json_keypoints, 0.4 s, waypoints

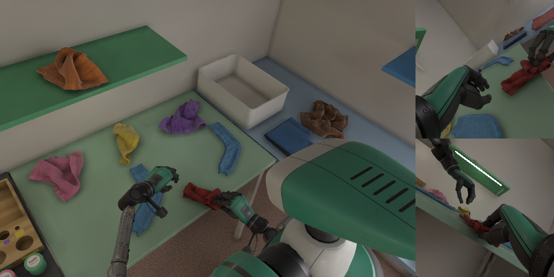R 402 -67 14, 85 15 -50, 50 8 86, 5, tips 14 35 126, 20 54 127, 3 56 127, -13 49 123, -28 49 109. L 544 42 69, 14 -49 -86, -24 83 -50, 14, tips 15 -32 124, 21 -61 125, 4 -62 125, -13 -61 122, -28 -64 109. Base. Camera 12 437 1015, 48 -50 -72, -65 -76 9
{"right": {"points": [300.2, -85.2, 74.7, 396.2, -68.4, 3.6, 408.5, -66.4, 24.9], "thumb": [14.4, 35.2, 125.6], "index": [20.4, 54.1, 126.5], "middle": [2.9, 55.6, 127.3], "ring": [-13.3, 49.1, 122.7], "little": [-28.1, 49.2, 109.4]}, "left": {"points": [527.5, 99.9, 172.3, 539.6, 55.7, 60.1, 547.9, 27.3, 77.4], "thumb": [14.7, -32.0, 124.2], "index": [21.1, -60.8, 124.9], "middle": [3.8, -61.7, 125.3], "ring": [-12.8, -61.5, 121.7], "little": [-28.0, -63.6, 109.2]}, "base": [0.0, 0.0, 0.000]}

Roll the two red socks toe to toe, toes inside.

{"right": {"points": [312.8, -84.9, 93.0, 397.4, -68.0, 9.0, 409.9, -65.7, 24.4], "thumb": [16.3, 55.5, 118.6], "index": [19.7, 41.0, 122.0], "middle": [3.9, 47.4, 123.7], "ring": [-12.7, 47.9, 121.7], "little": [-27.9, 49.5, 109.4]}, "left": {"points": [527.8, 99.8, 172.2, 540.0, 55.5, 60.0, 548.2, 27.3, 77.2], "thumb": [14.8, -31.9, 124.2], "index": [21.1, -60.0, 124.9], "middle": [3.9, -61.7, 125.3], "ring": [-12.7, -60.7, 121.7], "little": [-27.9, -62.8, 109.1]}, "base": [0.1, -0.1, 0.000]}
